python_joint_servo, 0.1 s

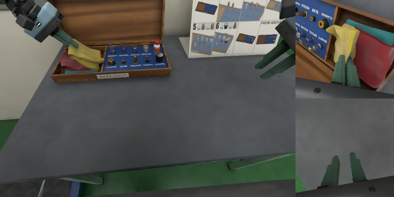R joints 144 70 -83 119 -78 97 -39, 461 -323 142, 18 8 -98, 98 -1 18, 22. L joints 129 38 -79 61 -70 83 -149, 686 240 101, 13 -49 -86, -9 86 -51, 2. Torso joints 261. Base. Head -4 53. Camera 231 -5 353, 60 -4 -80, -7 -100 0
right.servo_j([2.516, 1.214, -1.455, 2.078, -1.356, 1.695, -0.675])
right.gripper.move(0.022)
left.servo_j([2.249, 0.657, -1.385, 1.057, -1.223, 1.442, -2.601])
left.gripper.move(0.002)
torso.move(0.261)
base.move(0.000, 0.000, 0.000)
head.move(-0.069, 0.926)

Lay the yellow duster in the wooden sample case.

left.servo_j([2.209, 0.690, -1.346, 1.051, -1.180, 1.419, -2.669])
left.gripper.move(0.001)
